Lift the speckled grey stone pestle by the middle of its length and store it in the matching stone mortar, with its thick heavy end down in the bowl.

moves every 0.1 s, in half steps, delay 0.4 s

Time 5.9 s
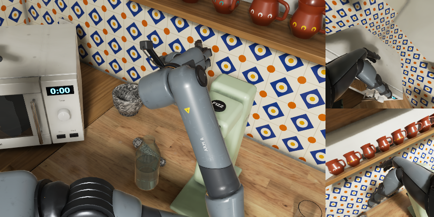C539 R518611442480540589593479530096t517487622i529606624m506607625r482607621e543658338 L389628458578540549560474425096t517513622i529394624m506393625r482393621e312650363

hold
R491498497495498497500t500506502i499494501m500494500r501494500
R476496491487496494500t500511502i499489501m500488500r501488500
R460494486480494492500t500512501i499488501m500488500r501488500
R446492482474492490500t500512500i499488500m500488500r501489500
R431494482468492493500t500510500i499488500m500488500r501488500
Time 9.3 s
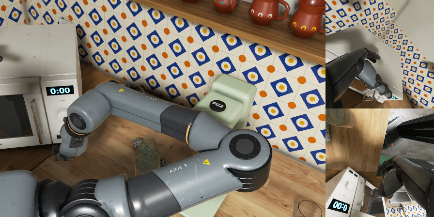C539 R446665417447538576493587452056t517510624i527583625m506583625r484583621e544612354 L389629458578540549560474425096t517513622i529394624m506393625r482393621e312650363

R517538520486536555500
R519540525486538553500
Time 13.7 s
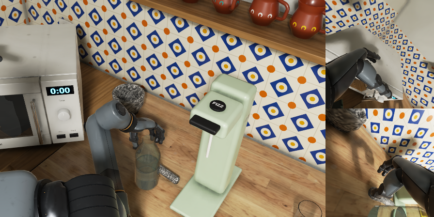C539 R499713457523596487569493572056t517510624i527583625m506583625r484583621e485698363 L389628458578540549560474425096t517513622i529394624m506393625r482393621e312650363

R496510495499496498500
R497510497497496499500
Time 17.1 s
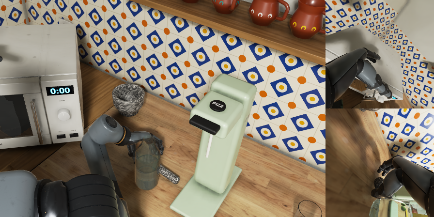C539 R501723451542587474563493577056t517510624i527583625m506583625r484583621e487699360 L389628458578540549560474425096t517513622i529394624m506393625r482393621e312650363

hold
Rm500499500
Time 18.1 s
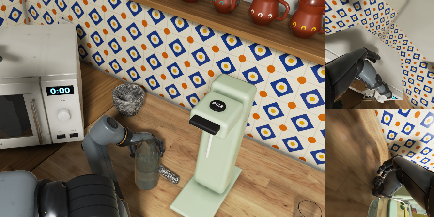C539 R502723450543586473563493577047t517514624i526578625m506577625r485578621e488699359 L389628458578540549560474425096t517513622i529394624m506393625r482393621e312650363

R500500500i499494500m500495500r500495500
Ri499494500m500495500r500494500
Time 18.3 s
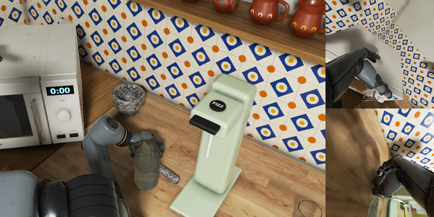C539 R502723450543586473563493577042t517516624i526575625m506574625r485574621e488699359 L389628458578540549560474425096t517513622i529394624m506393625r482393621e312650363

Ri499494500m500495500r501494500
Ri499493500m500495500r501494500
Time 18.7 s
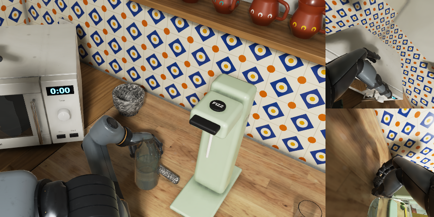C539 R502723450543586473563493577038t517514624i525568625m506569625r486568621e488699359 L389628458578540549560474425096t517513622i529394624m506393625r482393621e312650363

Rt500506499i500498499m500498499r501494500
Rt500511499i500496498m500496500
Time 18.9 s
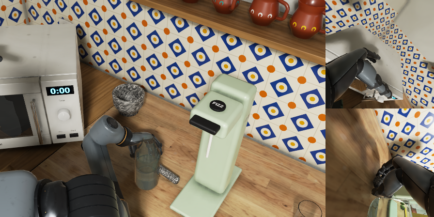C539 R502723450543586473563493577035t517514624i525564625m506566625r486565621e488699359 L389628458578540549560474425096t517513622i529394624m506393625r482393621e312650363

Rt501516498i500494497m500495499r500497499
Rt501517498i499493497r500496498
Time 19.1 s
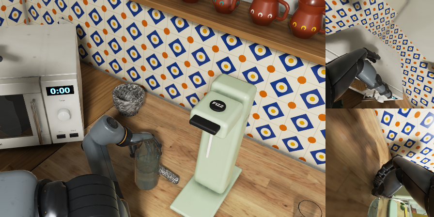C539 R502723450543586473563493577033t517513624i525561625m506565625r486561621e488699359 L389628458578540549560474425096t517513622i529394624m506393625r482393621e312650363

R501500502503502501500m500496499
R501498508503506503500
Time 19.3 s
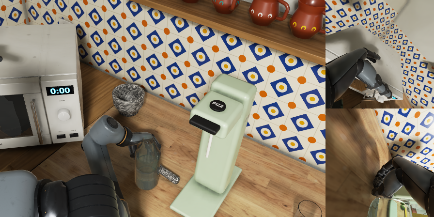C539 R502723450543586473563493577031t517514624i525559625m506565624r486558622e488699359 L389629458578540549560474425096t517513622i529394624m506393625r482393621e312650363

R501498516504510507500r500497499
R502498525507514508500
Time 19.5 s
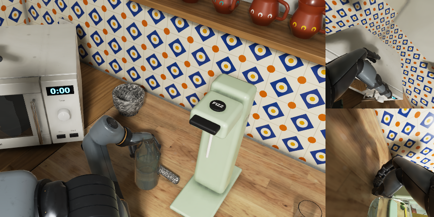C539 R502723450543586473563493577030t517515624i525559625m506564625r486558622e488699359 L389628458578540549560474425096t517513622i529394624m506393625r482393621e312650363

R500498534509518510500
R500498540512524511500
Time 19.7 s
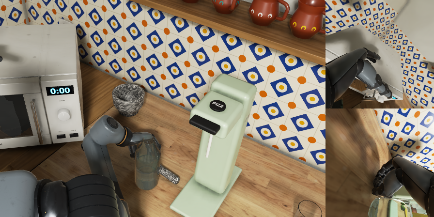C539 R502723450542587473564493577029t517515624i525558624m506564624r487557621e488699359 L389628458578540549560474425096t517513622i529394624m506393625r482393621e312650363

R500500546514526510500t500514498i500494498r500498499
R501500550516528512500t500512499i500496499m500497499
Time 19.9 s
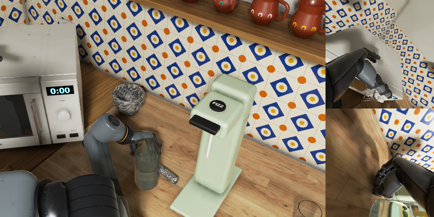C539 R502723452538588473567493574029t517515624i525559624m506564625r487557621e487699361 L389628458578540549560474425096t517513622i529394624m506393625r482393621e312650363

R501500554516528512500
R500500557516528510500r500499500
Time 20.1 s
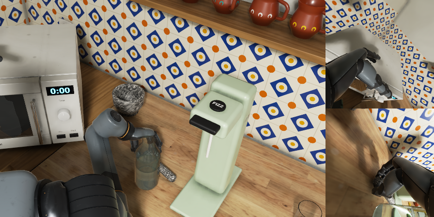C539 R502723456533590473573493568029t517515624i525559624m506564625r487557621e485698365 L389628458578540549560474425096t517513622i529394624m506393625r482393621e312650363

R498500559515526508500t501514498i500495498
R499500561514526506500t501515498i500494498m500496498r500498499
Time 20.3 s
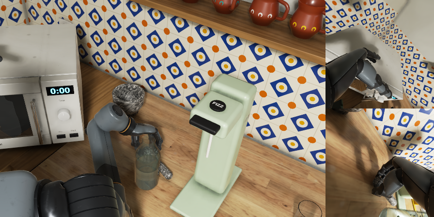C539 R502723461527593475580493560029t517515624i525559624m506563625r486558621e482696370 L389628458578540549560474425096t517513622i529394624m506393625r482393621e312650363

R498500559514524504500t501513498i500495498r500497499
R498500558511520503500t501514498
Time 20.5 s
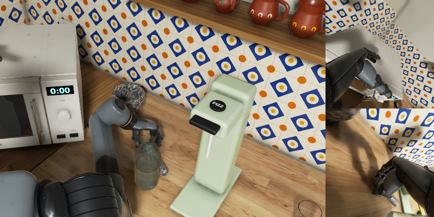C539 R502723467521595477586493550030t517515624i525559625m506564625r486558621e480693376 L389628458578540549560474425096t517513622i529394624m506393625r482393621e312650363

R496500554509516501500t501516497i500494498r500497499
R496500546507514502500t500514498i500495499
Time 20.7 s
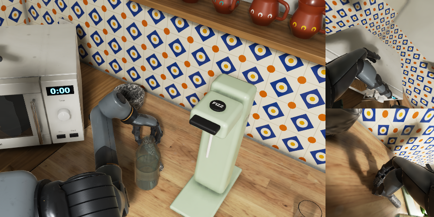C539 R501723474516597480591493541029t517515624i525559624m506564625r486559622e478689382 L389628458578540549560474425096t517513622i529394624m506393625r482393621e312650362

R497500537504510501500t500513498
R498500526503508501500t500511499i500496499m500497499
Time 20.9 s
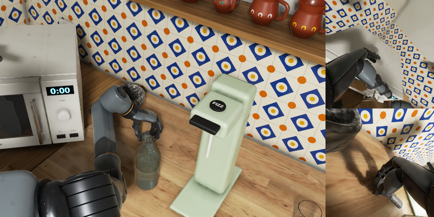C539 R501723480513598483594493533029t517515624i525558624m506563624r486559621e476684389 L389628458578540549560474425096t517513622i529394624m506393625r482393621e312650362

R499500515r500497499
R500500506
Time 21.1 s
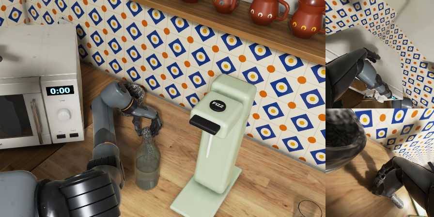C539 R501723485512598484596493528028t517516624i525558624m506563624r486559621e474677395 L389628458578540549560474425096t517513622i529394624m506393625r482393621e312650362

hold
hold
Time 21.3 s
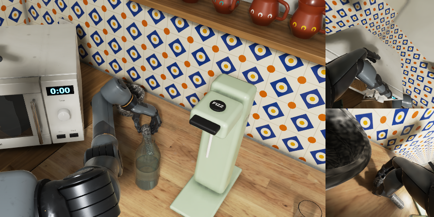C539 R500723489511598485597493523028t517516624i525559625m506563624r486559621e472672400 L389628458578540549560474425096t517513622i529394624m506393625r482393621e312650363

R498500501t500508499i500497499m500498499r500498499
Rt500502500i500499500m500499500r500499500
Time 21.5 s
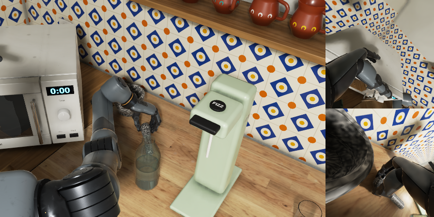C539 R500723491510598485597493522029t517515624i525559625m506563624r486559621e471668402 L389628458578540549560474425096t517513622i529394624m506393625r482393621e312650363

R497500499t500499500i500501500m500501500r500501500
R496500499t500499500i500501500m500502500r500502500
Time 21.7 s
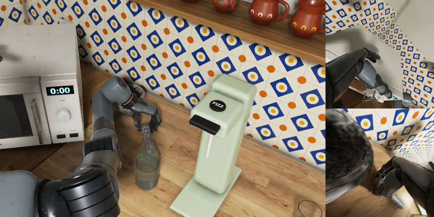C539 R500723491510598485597493522029t517515624i525559625m506563624r486559621e471668402 L389628458578540549560474425096t517513622i529394624m506393625r482393621e312650363

Rt500498500i500502500m500502500r500502500
R497500499t500498500i500503500m500503500r500503500
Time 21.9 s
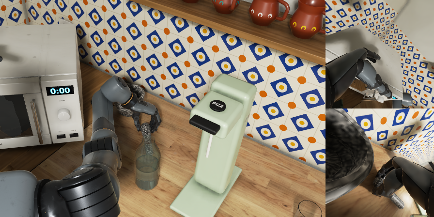C539 R500723491510598485597493522029t517515624i525559625m506564624r486560621e471668402 L389628458578540549560474425096t517513622i529394624m506393625r482393621e312650363

R498498492504500501500t500495500i501508500m500508500r499508500
R499496484511502501500t500493500i502516500m500514500r498518500
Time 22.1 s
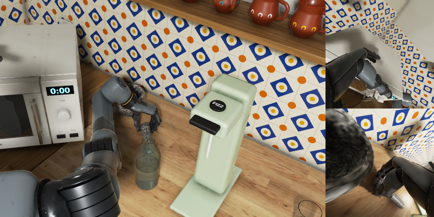C539 R500723491510598486597493522031t517514624i525560625m506564624r486560621e471668402 L389628458578540549560474425096t517513622i529394624m506393625r482393621e312650363

R501494477516502503500i502518500m500513500
R503494472520502504500t500498500m500509500r499511500
